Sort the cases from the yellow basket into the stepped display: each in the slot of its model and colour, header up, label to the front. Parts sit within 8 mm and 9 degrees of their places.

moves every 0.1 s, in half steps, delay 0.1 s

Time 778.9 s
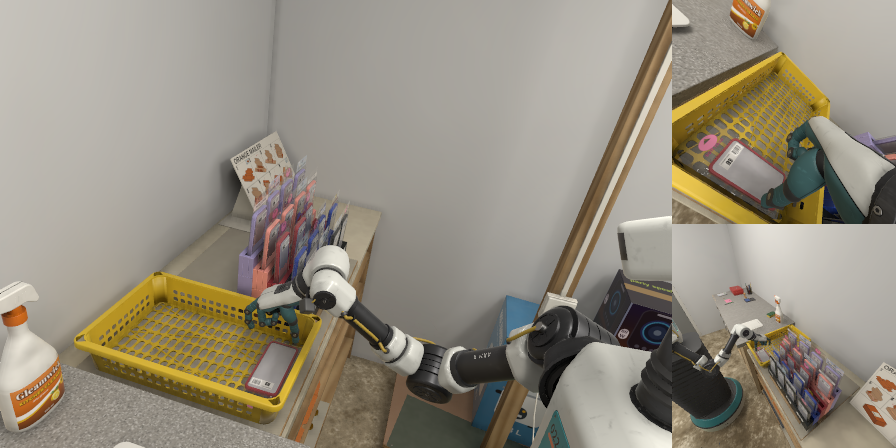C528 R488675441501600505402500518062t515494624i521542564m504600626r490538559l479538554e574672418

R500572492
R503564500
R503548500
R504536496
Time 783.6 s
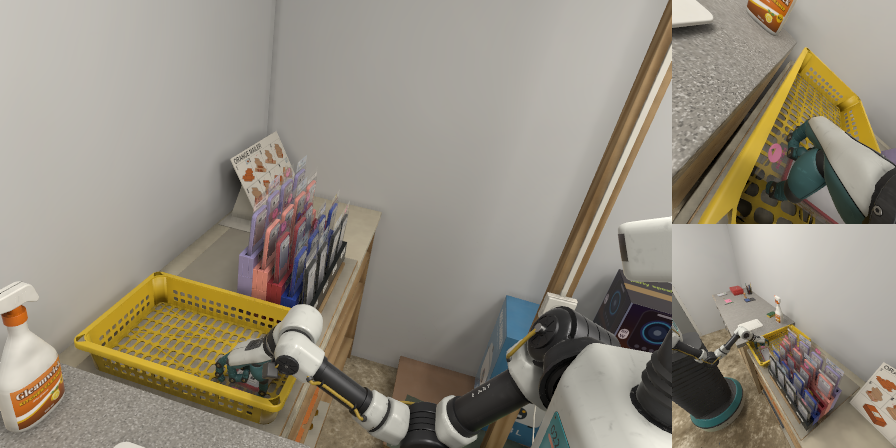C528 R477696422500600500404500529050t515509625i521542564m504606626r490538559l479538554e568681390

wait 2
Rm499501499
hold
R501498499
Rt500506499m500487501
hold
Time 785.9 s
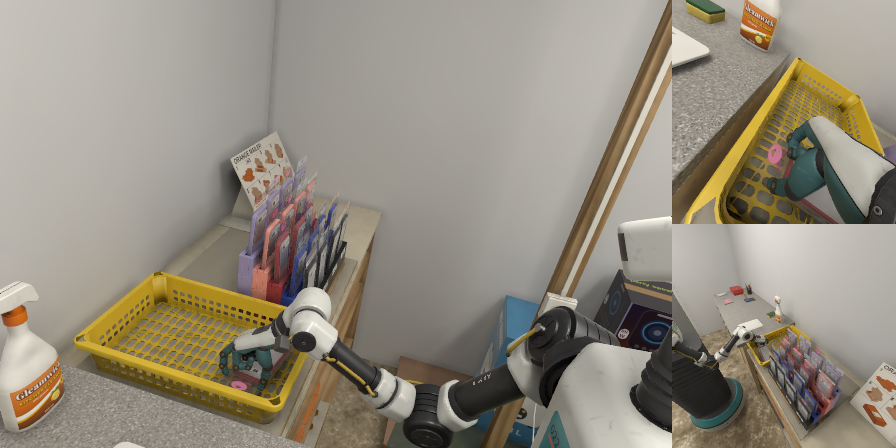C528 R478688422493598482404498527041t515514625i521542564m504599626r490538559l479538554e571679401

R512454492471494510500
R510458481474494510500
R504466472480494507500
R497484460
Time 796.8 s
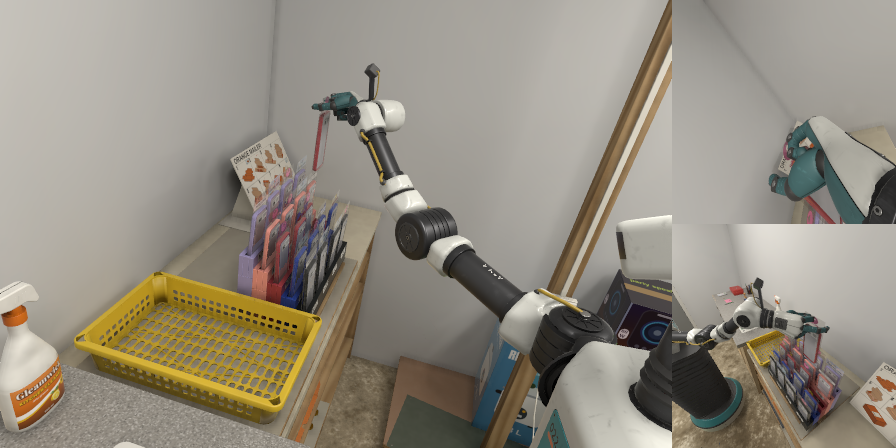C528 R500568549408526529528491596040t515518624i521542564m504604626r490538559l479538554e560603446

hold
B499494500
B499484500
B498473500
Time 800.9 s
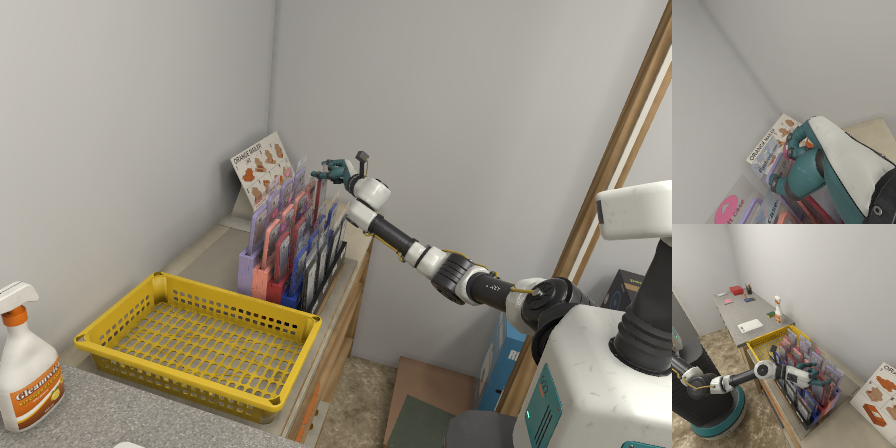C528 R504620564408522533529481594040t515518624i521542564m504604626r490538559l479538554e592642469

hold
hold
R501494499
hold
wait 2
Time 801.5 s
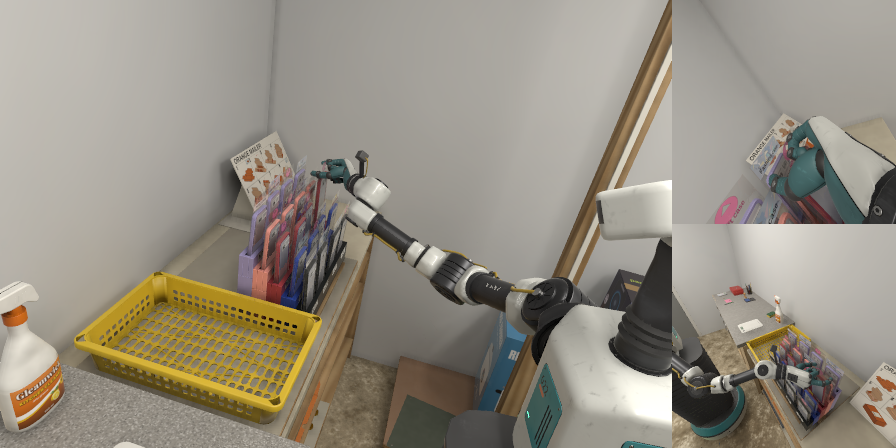C528 R504619564408522533529481594040t515518624i521542564m504604626r490538559l479538554e592641469

hold
hold
R504496496
R504500496
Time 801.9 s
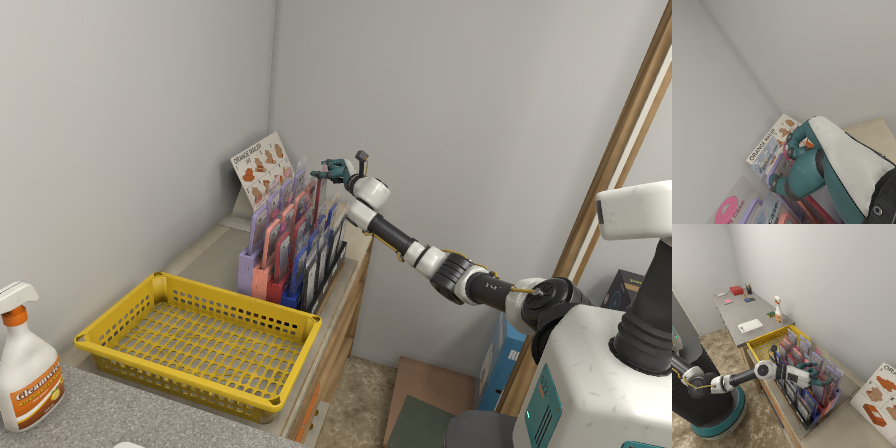C528 R504619564408522533529481594040t515518624i521542564m504604626r490538559l479538554e592641469

R503506495
R502508496
R502510496
R502508496
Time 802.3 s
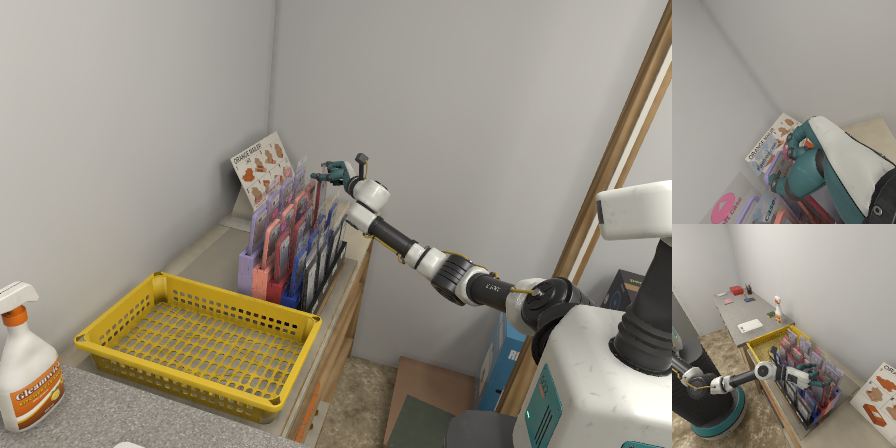C528 R504621564408522533529481594040t515518624i521542564m504604626r490538559l479538554e592642469

R502506493499500499500
R502502490
R503500495497500500500
R504504502496500501500
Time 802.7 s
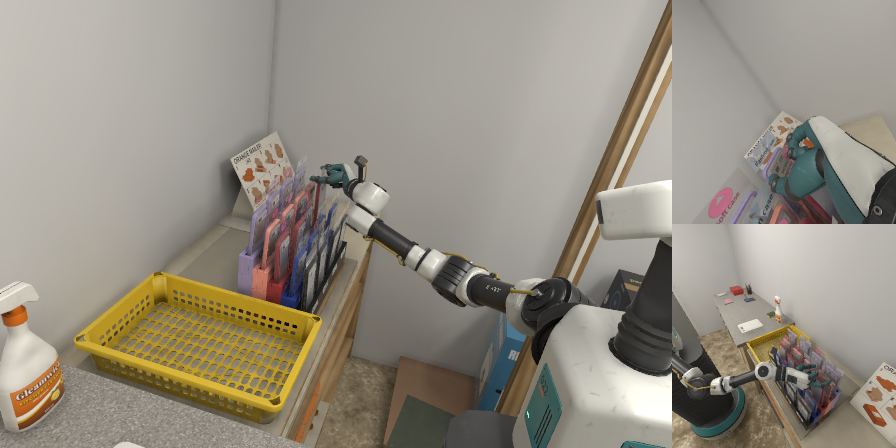C528 R504623563409523533529481594040t515518624i521542564m504604626r490538559l479538554e593643469

R504504504494500503500
R505504506494500503500
R505502506494500503500
R505500506494500503500
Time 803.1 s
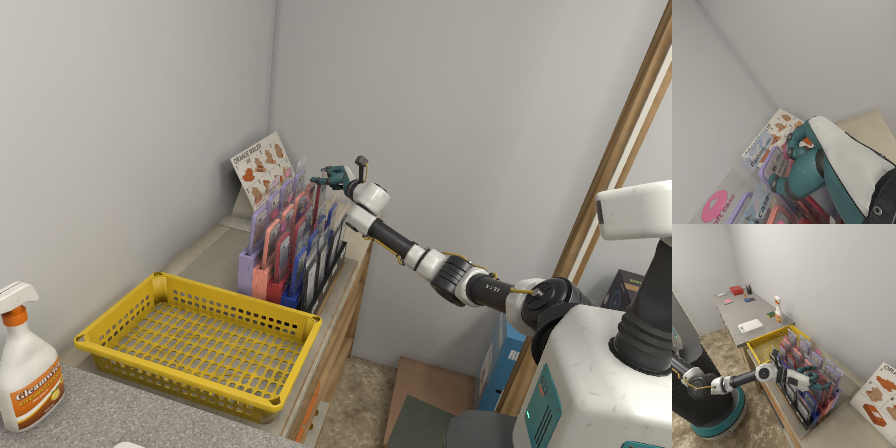C528 R504625565408523532529486594040t515518624i521542564m504604626r490538559l479538554e592643469

R505502506496500501500
R504504504496500501500
R503504503
R503504503497500500500
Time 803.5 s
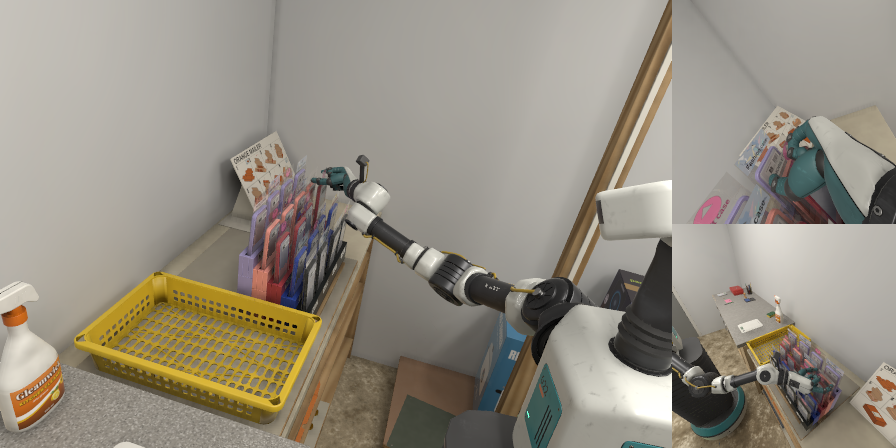C528 R505626567408523531529489595040t515518624i521542564m504604626r490538559l479538554e591642469

R503506503497500497500
R504504499496500490500
R504504496495500483500
R506500495496500477500
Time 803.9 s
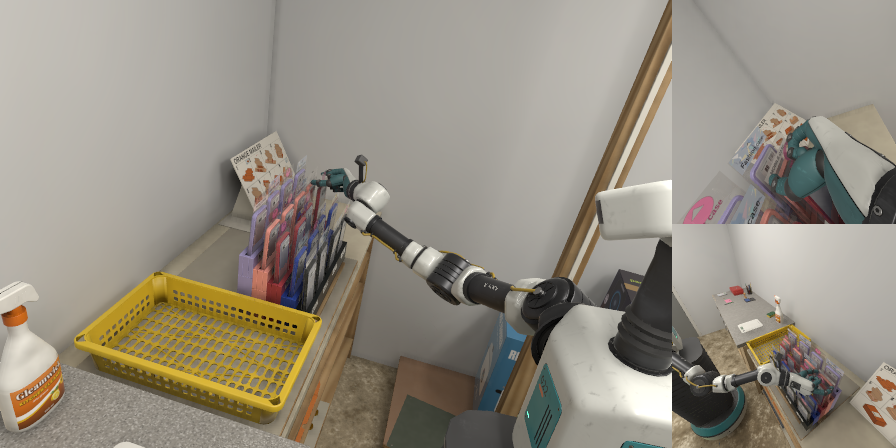C528 R505629568409528531529490595040t515518624i521542564m504604626r490538559l479538554e589641468

R506502495494498476500
R507502496493498477500
R507502493494498478500
R507504493494500478500
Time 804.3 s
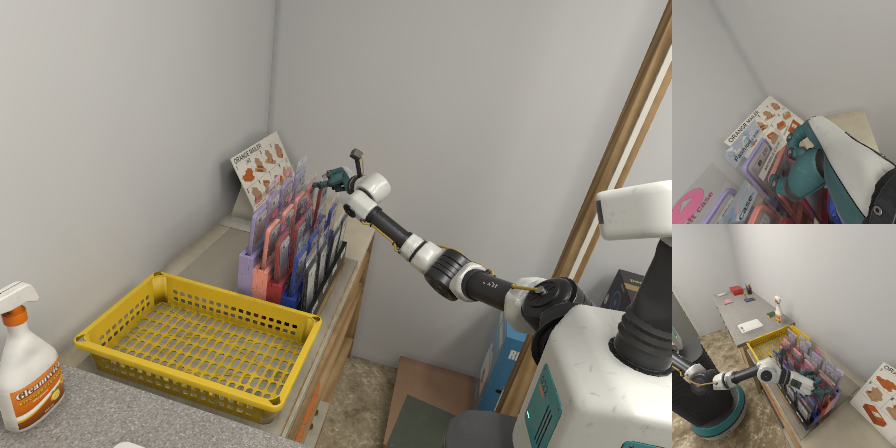C528 R506631568414544528526490596040t515518624i521542564m504604626r490538559l479538554e588639469

R507504493495500480500
R509502495495500480500
R509502495494498478500
R507502496494498478500t500497500m500493501
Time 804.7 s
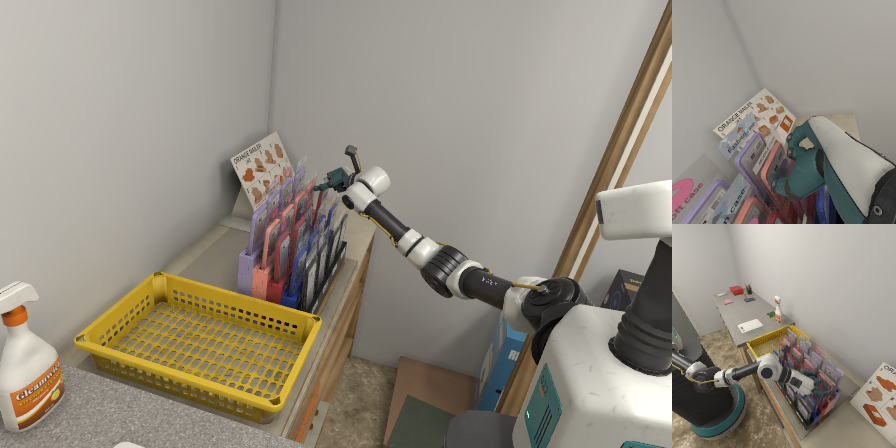C528 R507633567422556526525490596040t516518624i521542564m504605626r490538559l479538554e585637469

R504506496496500477500t498495501i500500499
R503506497494500476500t496494501i500501499
R500504497494500476500t495498501
R500504497494500478500t496505500i500501500
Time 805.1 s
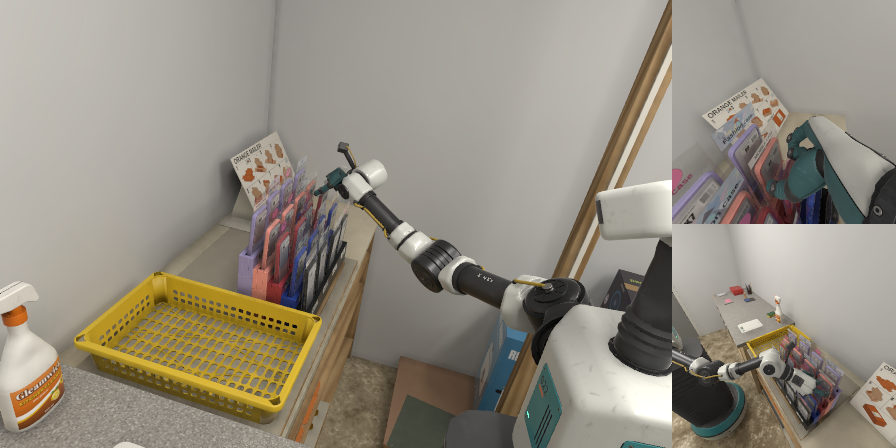C528 R508635567431569523522490597047t515510625i521542563m504601626r490538559l479538554e579633468

R499508496495500480500t497512499i500501501m500495500
R500508497495500483500
R506494495501500504500
Rt502507500i500498501m500493501
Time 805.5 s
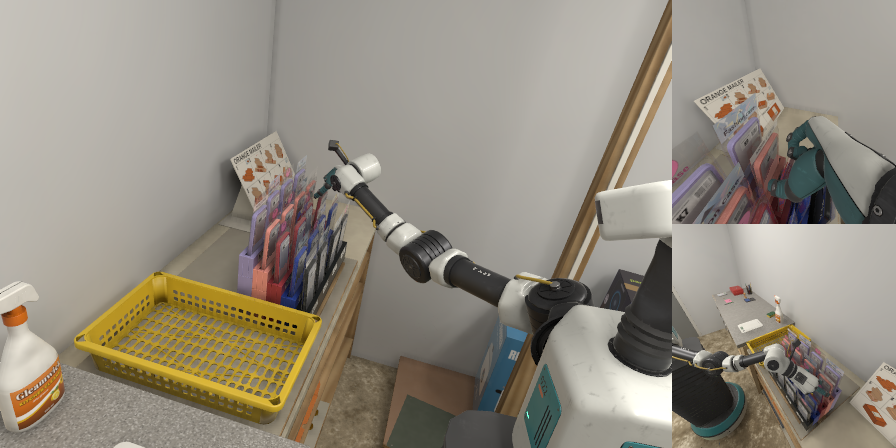C528 R507637567440578520520491597045t513513625i521543563m504602626r490538559l479538554e570627466

Rt503506500
Rt503506500i500497500
Rt501506500
Rt499506499i500499498
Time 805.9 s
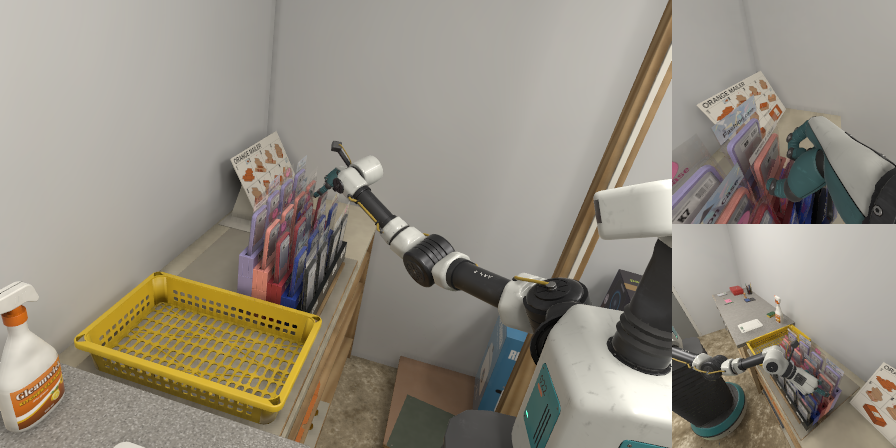C528 R507637567437575521521491597044t516513625i521541564m504602626r490538559l479538554e573630467

R506492495501502499500t497506499i501501498
R506496495499502490500
R503500495497502484500
R502502493t499506500i499501502
R500506494
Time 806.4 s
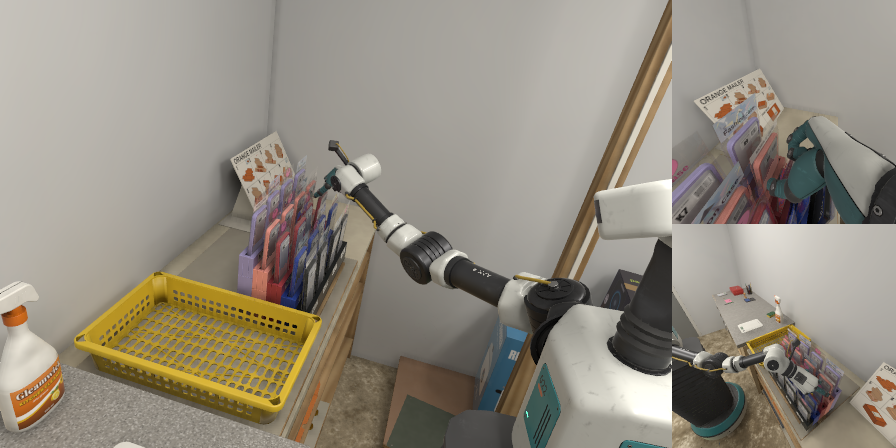C528 R507637567441578520521490597044t515513624i521541562m505602626r490538559l479538554e570627466

R504496496i499501503
R506490497t498505500i499502503
R506490497t498506499
Ri500500499
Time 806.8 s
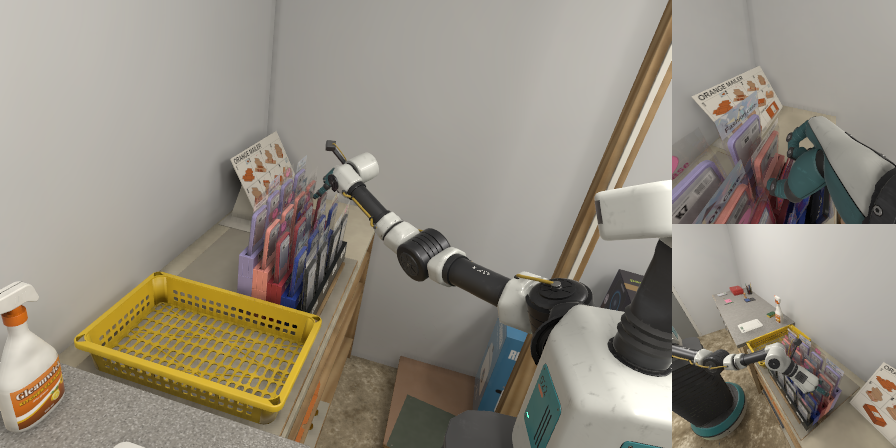C528 R507638567443580520520491597044t515513625i520542565m505602626r490538559l479538554e568625465

hold
hold
R504492496500500500500t501487500i501499499m500508499
Rt503487500m500509499
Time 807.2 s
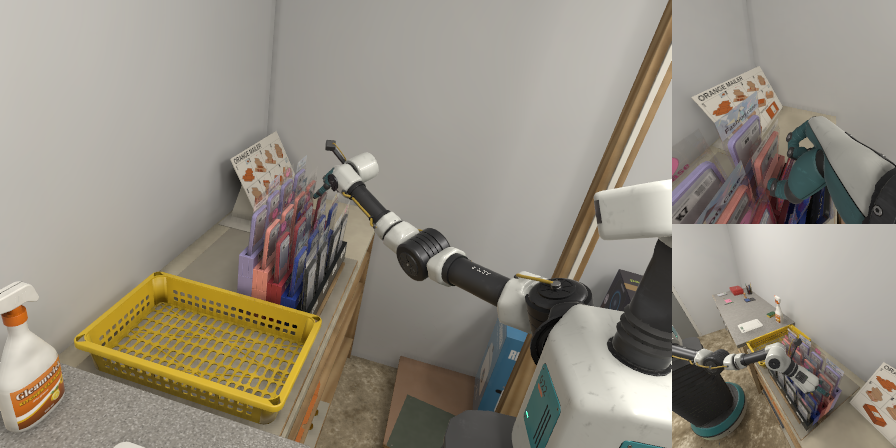C528 R507637567443580520521491597044t515513624i520542564m504601626r490538559l479538554e568625465

Rt505488500
Rt501492499m500505499
Rt498495499m500501500
Rt495497499m500499501
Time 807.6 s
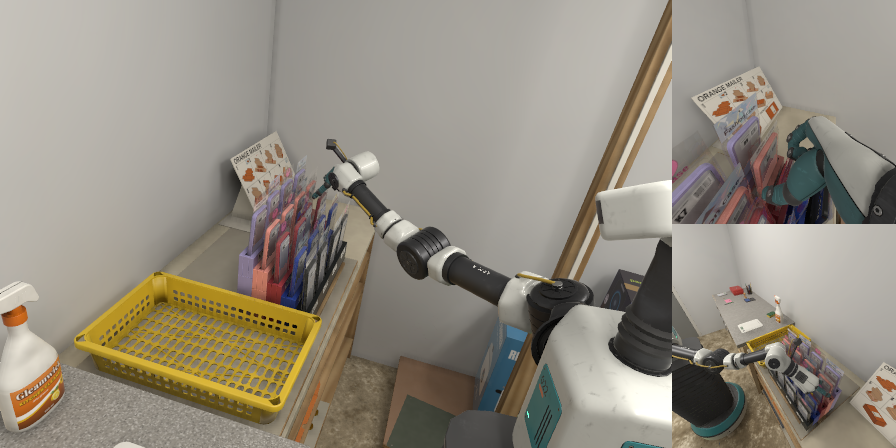C528 R507637567443580520521491597061t518500624i521542564m504610625r490538559l479538554e568624465

Rt493500500m500498501
Rt496503500
Rt500503500
Rt503502500
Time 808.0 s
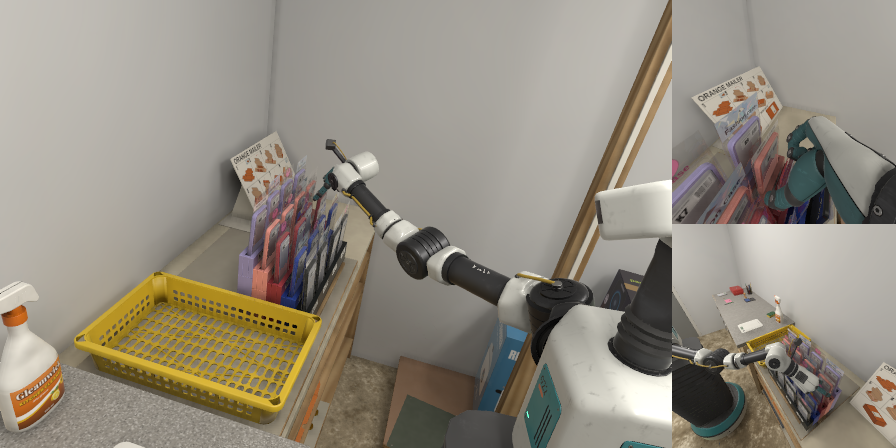C528 R507637567443580520521491597062t511498624i521542564m504609626r490538559l479538554e568624465

Rt503500500
hold
Rt502499500
R507486493t503499501
R512466492t503501501
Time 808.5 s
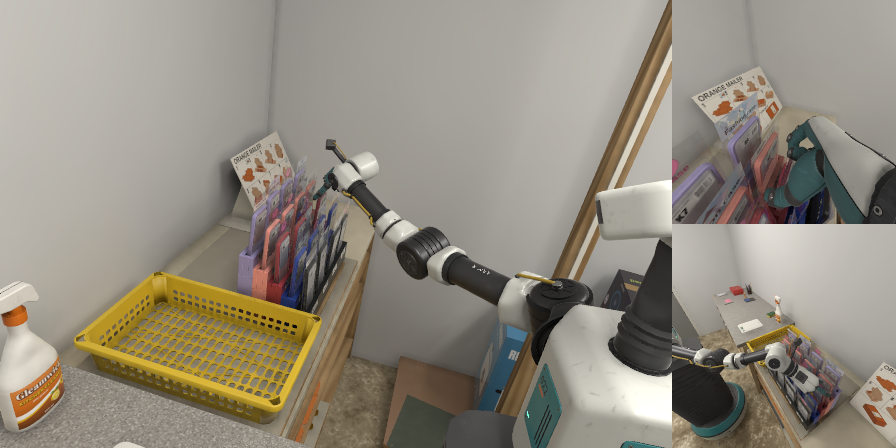C528 R507637567443580520521491597060t514500624i521542564m504609626r490538559l479538554e568624465

R523444490t501500500
R536428486t499500500
R552428483t499501500
R568438480t499501500m500500499
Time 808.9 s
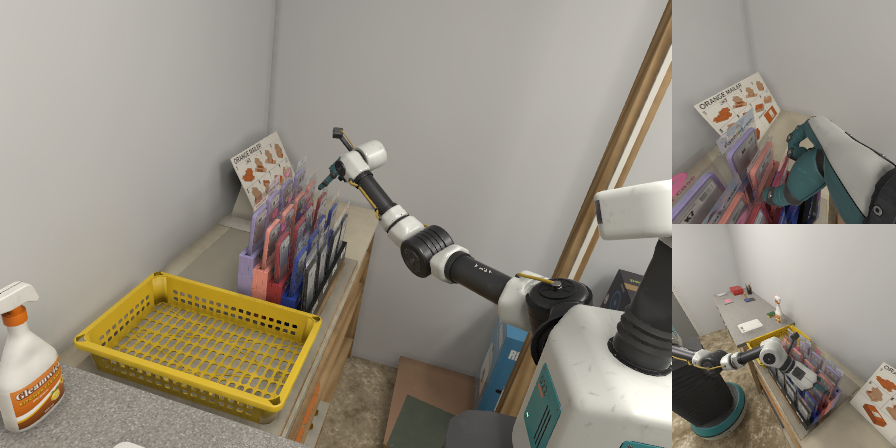C528 R512626566443580520521491597060t516500624i521542564m504609626r490538559l479538554e570624467

R568452480t499502500
R555464483m500501499
R533476486t500501500
R518486490t500501500
